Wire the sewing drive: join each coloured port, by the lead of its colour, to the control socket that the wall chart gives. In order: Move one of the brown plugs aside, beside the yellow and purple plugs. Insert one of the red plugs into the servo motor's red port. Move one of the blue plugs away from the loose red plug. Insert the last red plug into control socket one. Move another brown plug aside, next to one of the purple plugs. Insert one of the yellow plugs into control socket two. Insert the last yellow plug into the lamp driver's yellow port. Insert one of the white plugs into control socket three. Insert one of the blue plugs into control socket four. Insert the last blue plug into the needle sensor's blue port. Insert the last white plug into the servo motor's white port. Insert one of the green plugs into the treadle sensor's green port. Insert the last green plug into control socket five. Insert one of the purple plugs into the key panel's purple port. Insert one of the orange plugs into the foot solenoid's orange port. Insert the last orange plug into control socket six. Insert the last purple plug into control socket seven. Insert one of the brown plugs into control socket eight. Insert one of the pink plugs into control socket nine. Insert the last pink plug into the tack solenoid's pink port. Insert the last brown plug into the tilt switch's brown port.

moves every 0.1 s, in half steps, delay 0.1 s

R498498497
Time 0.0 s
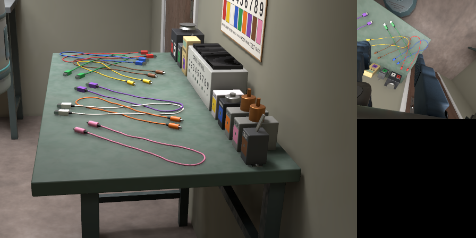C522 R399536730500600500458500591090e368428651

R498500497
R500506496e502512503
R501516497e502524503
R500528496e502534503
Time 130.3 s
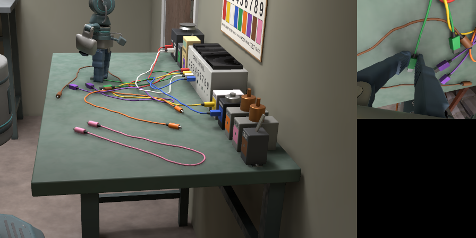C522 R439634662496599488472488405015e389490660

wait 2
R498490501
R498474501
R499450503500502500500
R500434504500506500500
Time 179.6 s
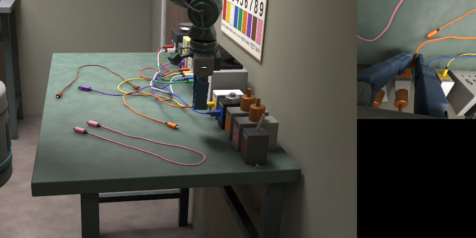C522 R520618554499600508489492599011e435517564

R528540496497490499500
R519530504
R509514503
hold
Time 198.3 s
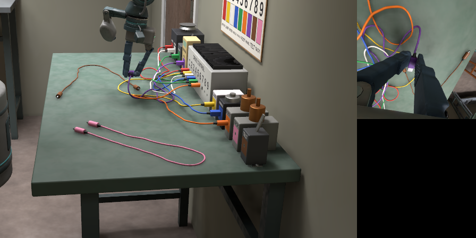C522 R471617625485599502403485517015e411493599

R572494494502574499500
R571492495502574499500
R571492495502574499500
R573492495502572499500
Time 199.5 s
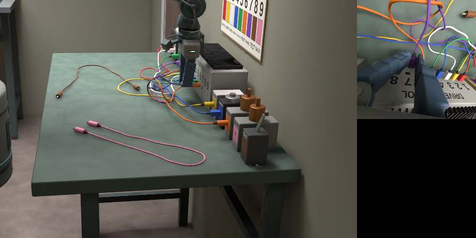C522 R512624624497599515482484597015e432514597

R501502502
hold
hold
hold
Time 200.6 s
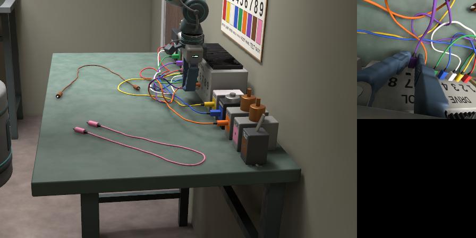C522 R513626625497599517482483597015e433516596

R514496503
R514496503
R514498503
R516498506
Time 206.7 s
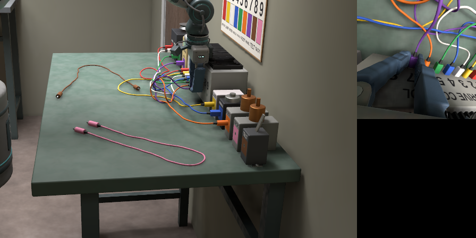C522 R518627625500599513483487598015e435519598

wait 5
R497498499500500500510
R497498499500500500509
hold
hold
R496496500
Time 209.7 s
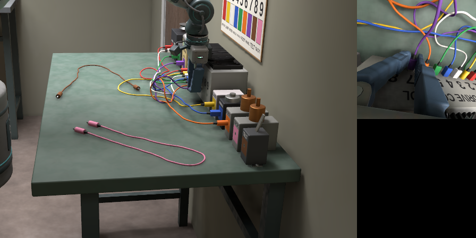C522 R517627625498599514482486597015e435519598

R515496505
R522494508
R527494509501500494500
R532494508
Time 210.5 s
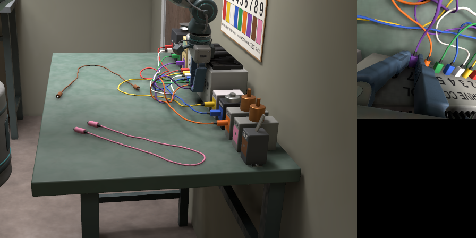C522 R519627625498599512482488598015e436522599

R488498500
hold
hold
R496494500500500500500
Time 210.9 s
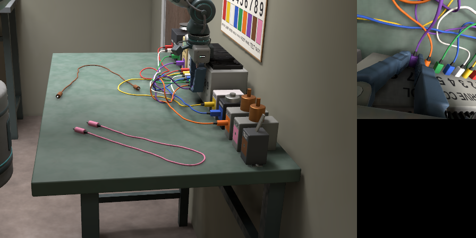C522 R519627625499599512482488598015e435519598

hold
hold
hold
R496496500
hold
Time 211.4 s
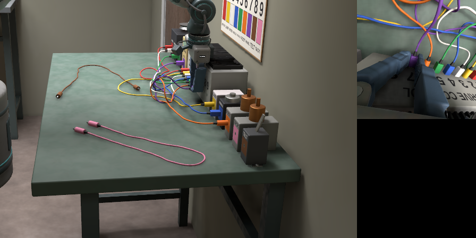C522 R519627625499599512482488598015e435520599

hold
hold
R496496500500500500510
R496496500500500500509
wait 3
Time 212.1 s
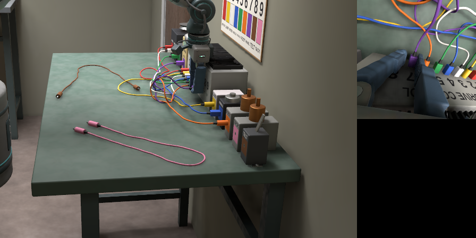C522 R518627625499599512482488598024e435520599

R494498502
R487498501504500502500
R487496501
R492496498
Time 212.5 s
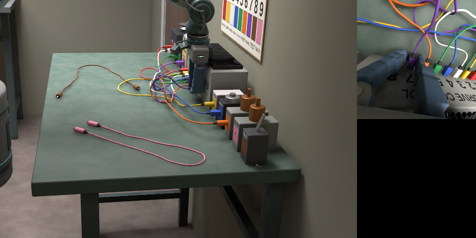C522 R517627625498599514482486597024e435519598

hold
hold
R498496501500498500476
hold
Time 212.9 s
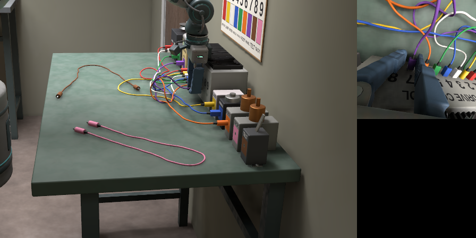C522 R517627625498599514482486597023e435519598

hold
hold
hold
hold
R502496503499498498500
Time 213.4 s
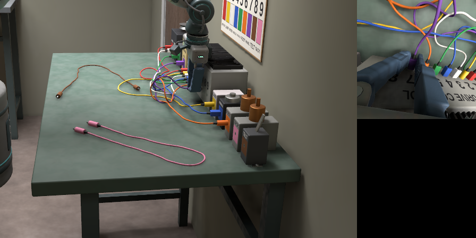C522 R517627625497599514482486597015e435519598

R508496505498496497500
R513496506
R520494509
R527494509
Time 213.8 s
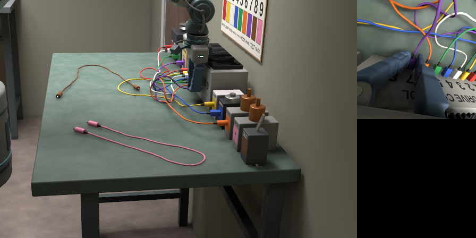C522 R517627625497599512481487597015e435520598

R528494510
R522494508
hold
R503496505
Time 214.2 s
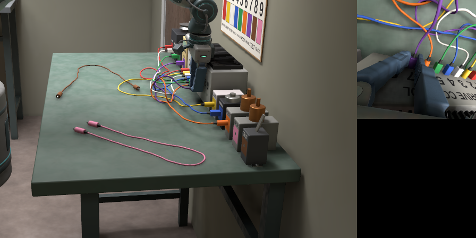C522 R518626625496599512481488597015e437522599

R492498503
R488498503
hold
hold
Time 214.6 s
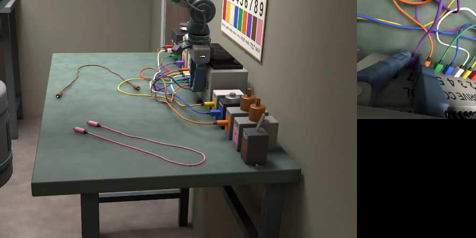C522 R518627625499599512481488597015e435519598

R496494500500500500500
hold
hold
hold
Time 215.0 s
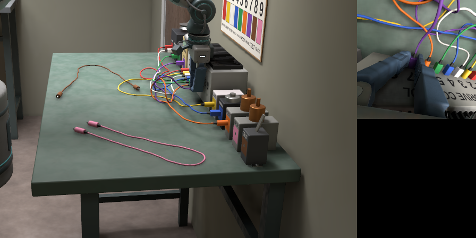C522 R518627625499599512481488597015e435520598

R497496499
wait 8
R497498499500500500510
R497498499500500500507
hold
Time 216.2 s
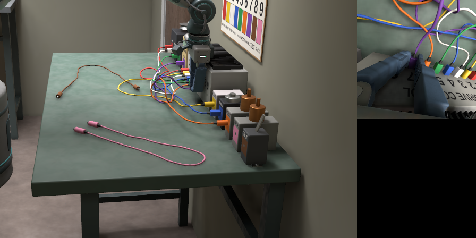C522 R518627625498599512481488597016e435520598

hold
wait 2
R494492499
R486484500
R481470500502498499500
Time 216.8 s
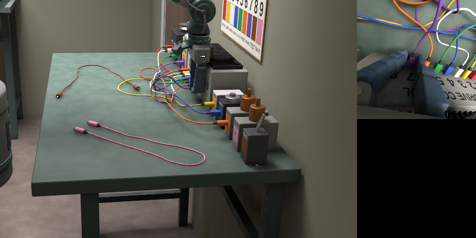C522 R518626625498599512481488597022e434519598

R482458502
R477454501500502500500
R461456499500506500500
R444464503501516502500
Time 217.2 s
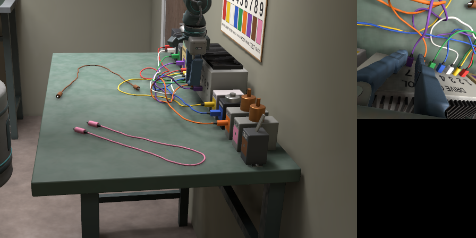C522 R515619625499599513480487597022e431513598

R431474511503530501500
R426484522504546502500
R424490533506560501500
R425494539507566500500
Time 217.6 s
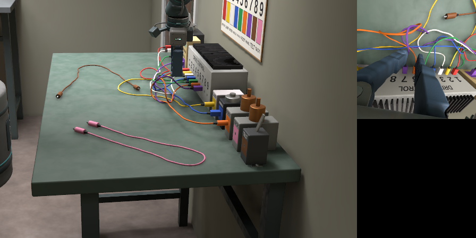C522 R500614628502599515507485599022e418499598

R423494540506568498500
R424494537506568498500
R425494539506570498500
R428494537506568498500
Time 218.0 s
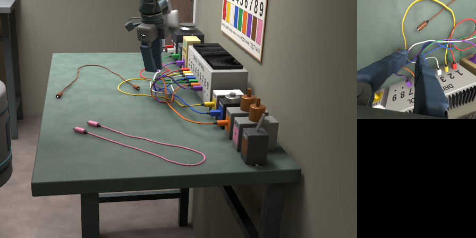C522 R486613635510598517547480586022e408491599

R432494535505564497500
R442496528503554498500
R458496520503538498500
R476498511502522499500
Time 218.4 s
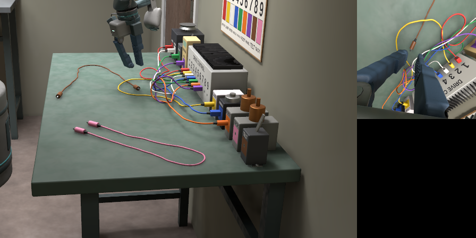C522 R471613643520597513581476553022e395484603

R489498502
R497498499501502502500
hold
hold
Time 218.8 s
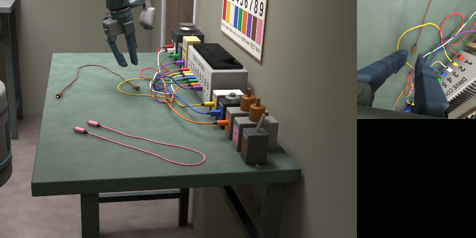C522 R469613644521597512585476547022e394484603

R501510502499502498500
R504526507497502499500
R510548512497504499500
R514562515496504498500
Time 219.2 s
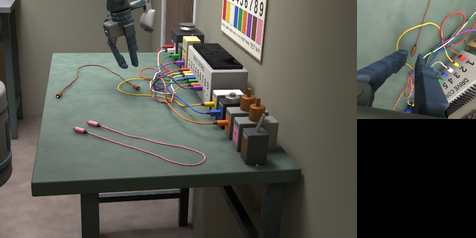C522 R470616645521597511585476547022e398487606

R513568513496504498500
R509560511496504498500
R503546505
R499530503
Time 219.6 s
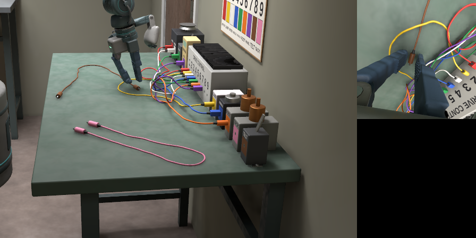C522 R473630648523597507586477545022e406494612

R499518498
R498508497
R498504497
hold
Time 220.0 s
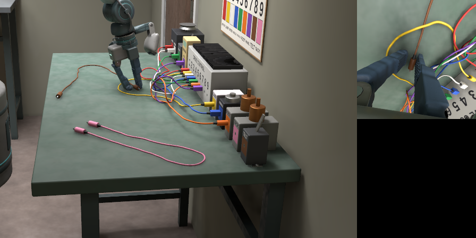C522 R473634648523597507586476545021e407495613

hold
R499502498499500498479
hold
hold
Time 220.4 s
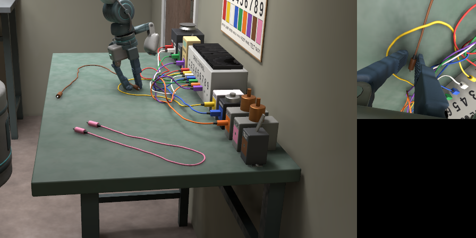C522 R473634648523597507586476545021e407496613

R501502497502500499500
hold
hold
hold
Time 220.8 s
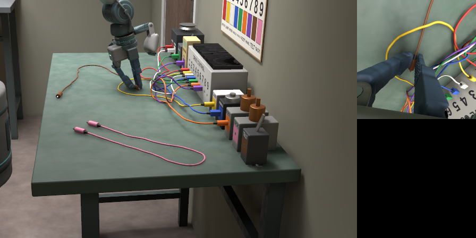C522 R473634648523597508586476544010e407495613

hold
R499490498
R499476498
R499450498500498500500
R503434493500494500500
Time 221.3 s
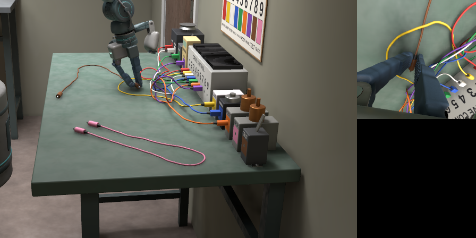C522 R473631648523597507586476545010e406495612

R514436481499482503500
R530450469499468506500
R546466453497450507500
R556480443495438508500
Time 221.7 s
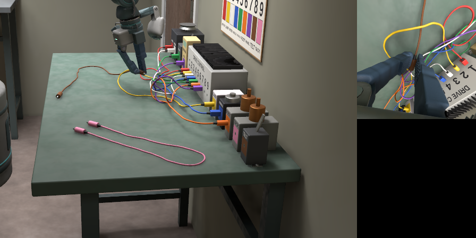C522 R479619642518598511575479563010e404490605

R561490436495432508500
R563490435494430509500
R562490434493428507500
R562490434492428505500
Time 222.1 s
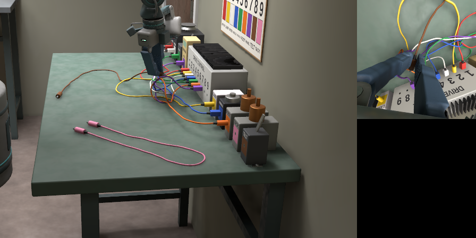C522 R491617630507599513542485590010e412494599

R561494436491430504500
R562498441491434501500
R558512453493448500500
R551526469493464500500
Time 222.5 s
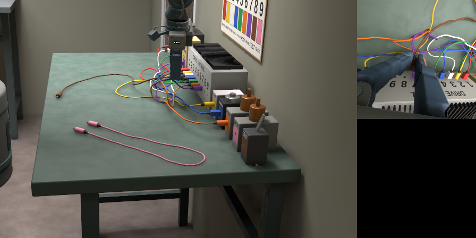C522 R506617616498600509491491599010e425505594

R543538489494480499500
R533540503
R518528505
R508512505
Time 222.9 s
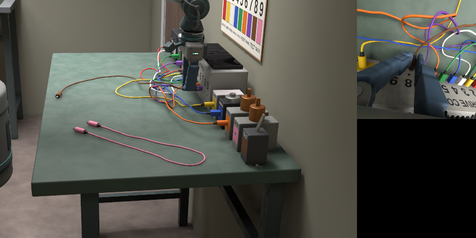C522 R513625615497600506482493598010e432514595

R501502502
hold
hold
hold
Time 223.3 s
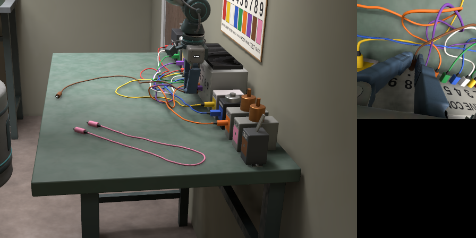C522 R514626615498600506482493598010e433515595

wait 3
R504496502
R511498502501500502500
R514498503
R514498503
R512496504
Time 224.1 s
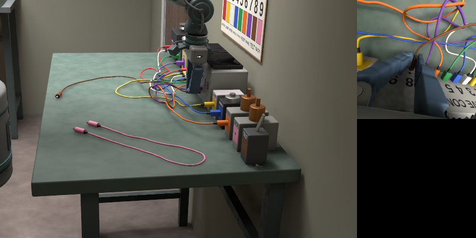C522 R516626616496600507482493598010e435518595

R512496504
R514496503
R515496505501500497500
R518496505
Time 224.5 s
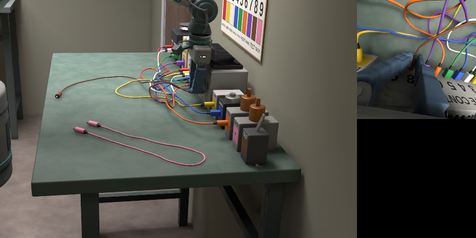C522 R518626616495600507483493598010e436521596

R520494506
hold
hold
R507496503
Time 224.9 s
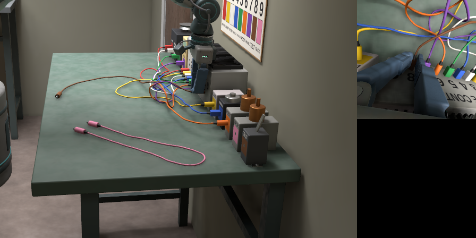C522 R519626616495600506483493598010e437522596

R497498502
R496498500
hold
R496496500
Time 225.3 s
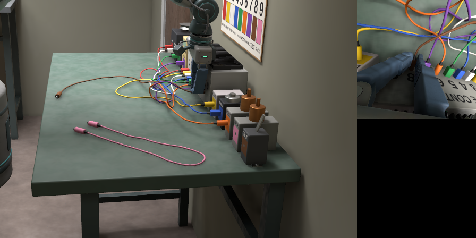C522 R519626616497600507483493598010e436520596

hold
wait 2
R496496500500500500512
hold
hold
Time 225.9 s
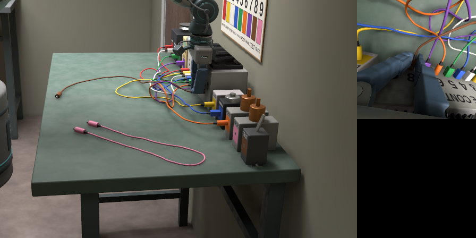C522 R519626616497600507483493598021e436520596

hold
R496492500
R496482500
R490468499
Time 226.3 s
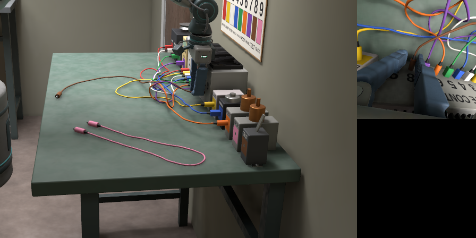C522 R518625616497600507483493598022e435519596

R484456498
R471452495502496499500
R455456489502490499500
R440466477500478500500
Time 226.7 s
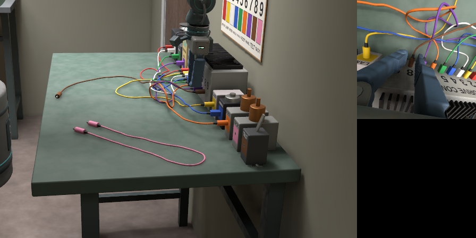C522 R514617615497600508481492598022e429510594

R435478466501460502500
R435488459504444502500
R437494455504432502500
R435496451504428502500
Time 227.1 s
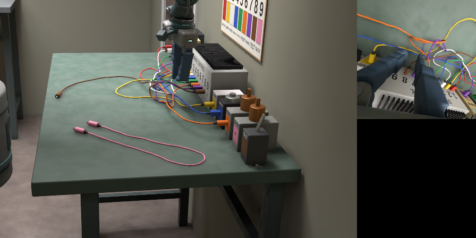C522 R501613608494600508451490587022e422501590

R435496451503428505500
R437496450503428505500
R437496450502426503500
R437496450500426504500
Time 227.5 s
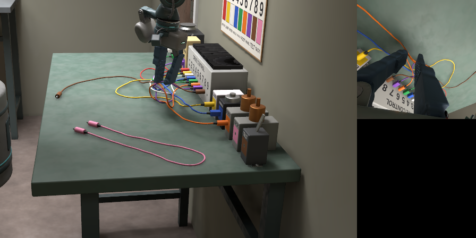C522 R488613597488599506414487550022e416495585

R437496450499428506500
R437498450500428507500
R437496450500428507500
R439496449499426506500
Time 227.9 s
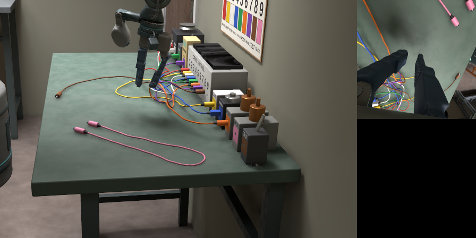C522 R476613587483599500401483499022e410490582

R439496449498426504500
R439496449496428505500
R439496449496428505500
R440496451496430505500
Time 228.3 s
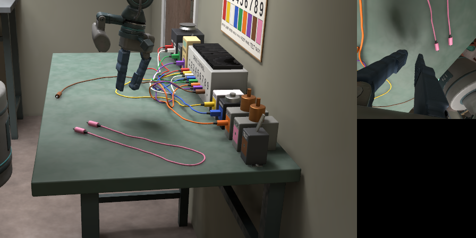C522 R463613576483598489416480450022e402485580

R444496453496432505500
R453496461495444503500
R465498472497460502500
R480498484498478501500
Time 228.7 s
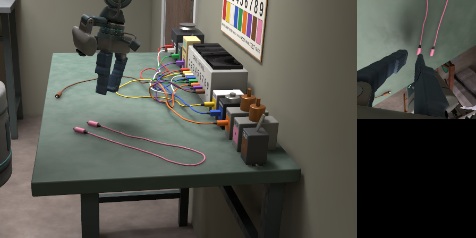C522 R454613567487597481444477421022e395481579

R491496494498492501500
hold
hold
R498498501
